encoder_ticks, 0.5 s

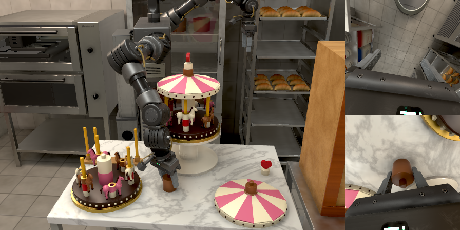R joints 54 111 -107 83 -33 31 27, 121 -743 32, 18 18 -97, -70 71 0, 51. L joints 131 -10 -115 70 -75 48 168, 527 -26 362, 0 0 -100, 0 100 0, 110. Torso joints 825. Base. Camera 137 -1786 755, 0 92 -40, 100 -1 -2
2660,3314,827,2997,1678,2403,2351,51,3534,1934,741,2845,1200,2598,3956,110,825,0,0,2048

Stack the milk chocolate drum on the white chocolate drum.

2611,3371,941,3037,1602,2420,2339,48,3534,1937,743,2849,1200,2596,3957,110,826,0,0,2048
